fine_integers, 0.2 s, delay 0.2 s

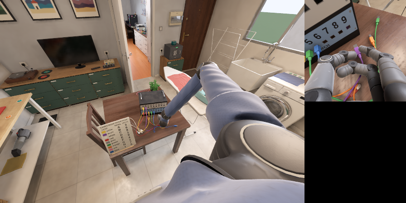R 685 -549 789, 58 -47 -66, -78 -56 -29, 0, tips 0 -7 166, 15 19 177, -15 -25 119. Base. Camera 126 -54 1736, 61 -39 -69, -54 -84 0
68537,-54890,78889,23771,-14158,12313,0,0,-730,16591,1517,1850,17715,-1517,-2525,11887,0,0,0

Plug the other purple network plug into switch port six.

68679,-54836,78900,24173,-13960,12414,0,0,520,15784,1517,-79,16962,-1517,-2530,11867,-3,-11,1
